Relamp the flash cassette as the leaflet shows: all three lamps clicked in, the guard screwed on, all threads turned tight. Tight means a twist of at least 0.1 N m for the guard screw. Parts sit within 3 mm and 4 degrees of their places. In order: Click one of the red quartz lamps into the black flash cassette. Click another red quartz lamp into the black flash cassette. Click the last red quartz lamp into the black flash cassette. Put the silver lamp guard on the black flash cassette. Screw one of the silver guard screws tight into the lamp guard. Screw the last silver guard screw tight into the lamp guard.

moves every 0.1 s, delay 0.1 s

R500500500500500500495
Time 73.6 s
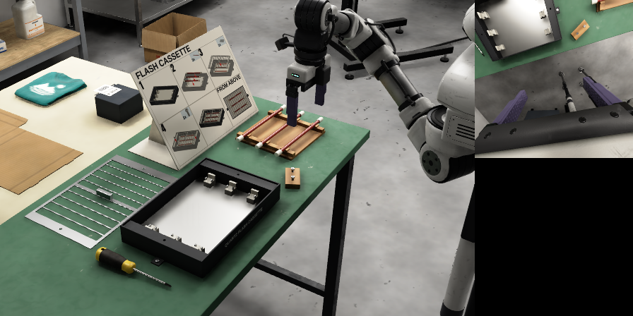C533 R544679567500600499559500581110e588663634

R500503504500502500500
R501507509500505500484
R502513517500509500500
R502519525500513500484
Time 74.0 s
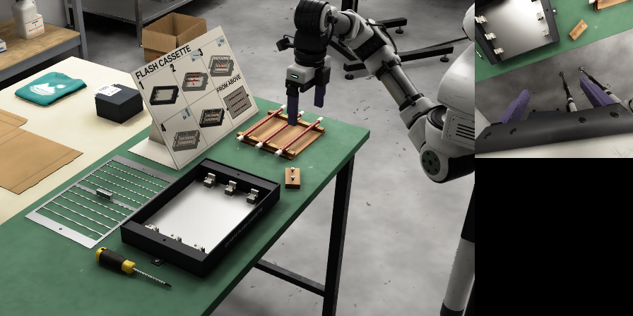C533 R544683571500600500564500576094e590665637

R502523531500517500500
R503525534500518500488
R503525535500518500500
R503525535500519500487
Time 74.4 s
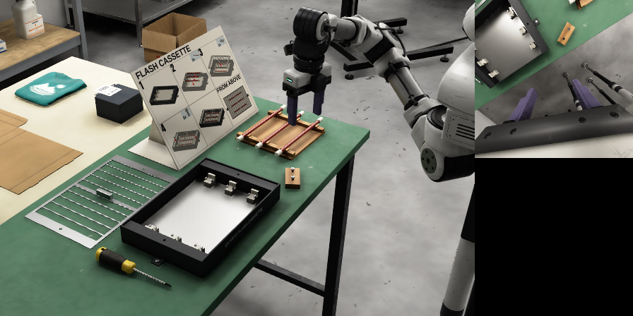C533 R545693585500600499582501557071e601671646

R503526534501519500500
R502526534501518500488
R502525534500518500500e535502509
R503525535500519500488e539494505
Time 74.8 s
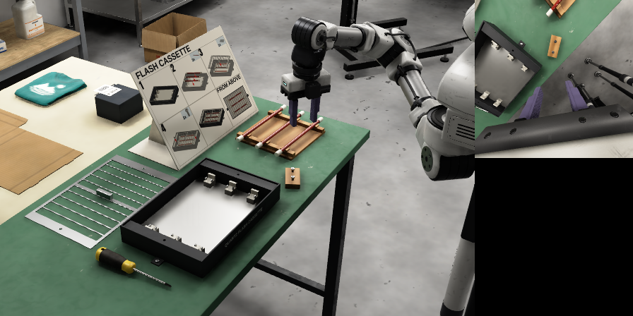C533 R546703598500600500593500536045e610676651

R504525535501519500500e533500505
R503525535500518500500
R502526537500518500500
R503528540500518500500
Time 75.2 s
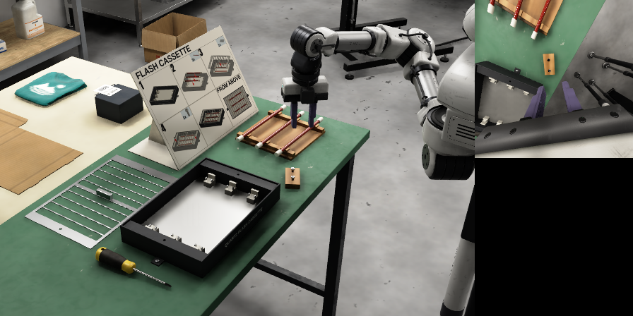C533 R548714614500600500600500508033e624677653

R504529542500518501500
R504529543501519501500
R504530544501519500500
R503530544500518500500
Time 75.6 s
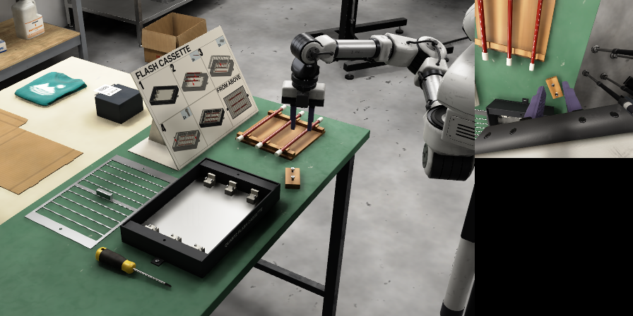C533 R549727632500600500598500480033e634684656

R503529545500518500500
R504528545501518500500
R504526542501517500500
R503523540500515500500
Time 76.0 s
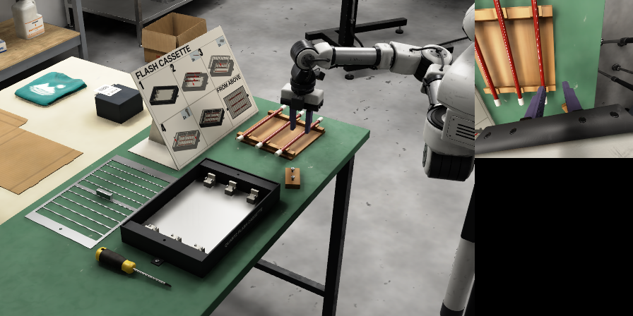C533 R551741654500600500587500451033e641691657

R502518532500511500500
R501511521501507501500
R501505510
R500502503501501500500
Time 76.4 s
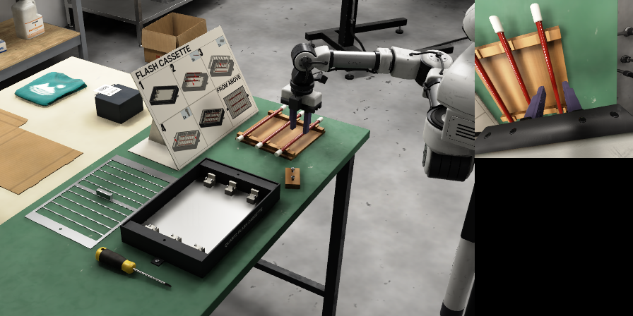C533 R552747664500600500581500441033e642694657

hold
R500500500500500500500
hold
R501503500
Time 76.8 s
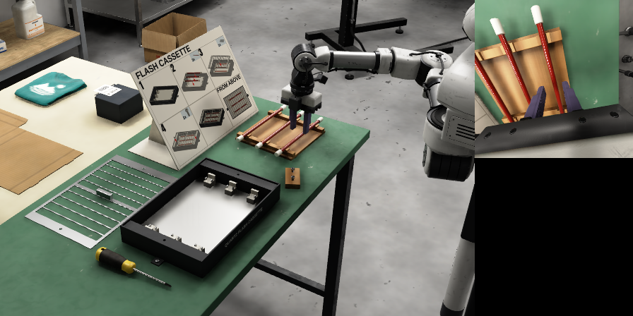C533 R552747664500600500581500441033e642694658

R501508500
R502512500499499500500
R501512500
R500511500
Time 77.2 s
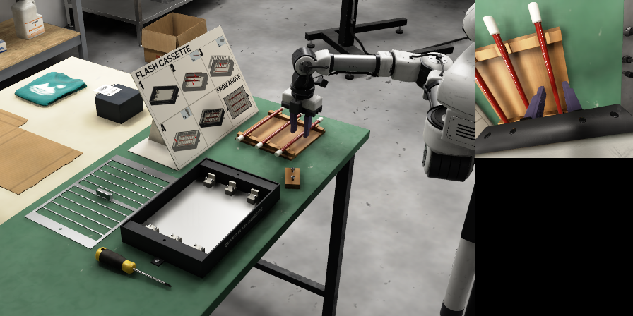C533 R553751664500600499581500442033e643697658

R500509500
R501506500
hold
hold
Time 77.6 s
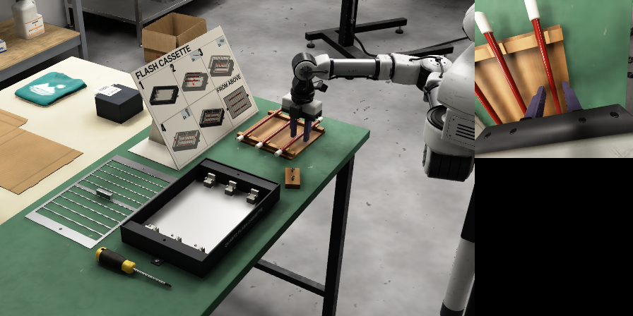C533 R553754664500600500581500442033e643698658

R500500500500500500467
hold
hold
hold
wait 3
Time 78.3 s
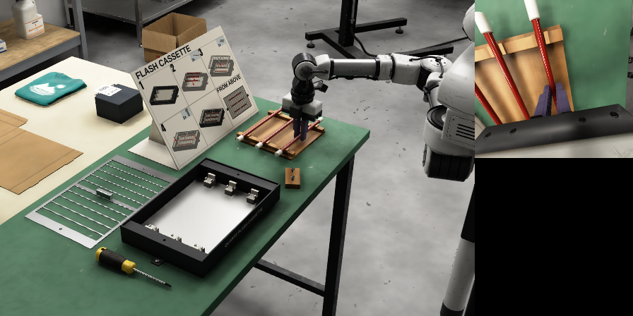C533 R553754664500600500581500442009e643698658

hold
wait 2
R500490500
R499480499
R495469492
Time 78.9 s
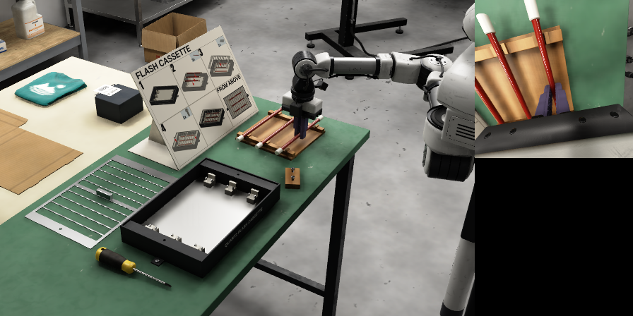C533 R553750664500600500581500442009e643696658

R490465482
R483475467
R477490456500499500500
R474498451
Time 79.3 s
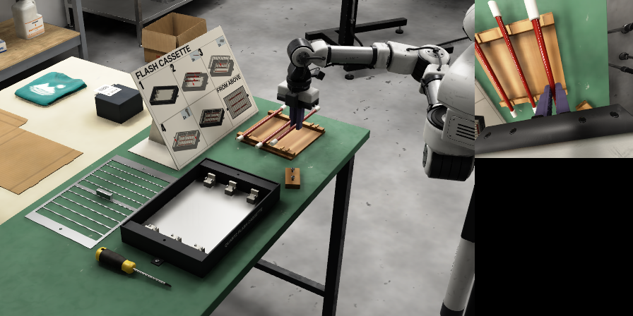C533 R546740651500600500582500442009e636689657

R474500451500499500500
R474500450
R474500450500499500500
R474500450
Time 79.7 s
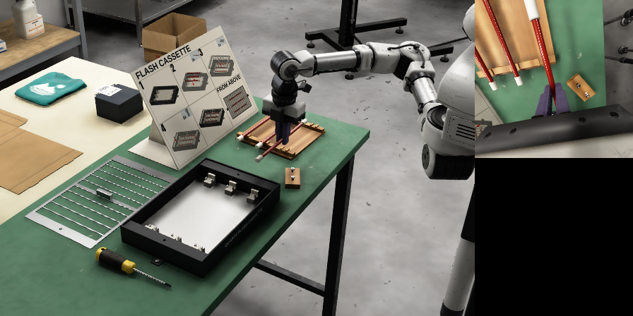C533 R534740629500600500582500443009e620686656

R474500451500499501500
R474500451
R475500451499499500500
R475500451
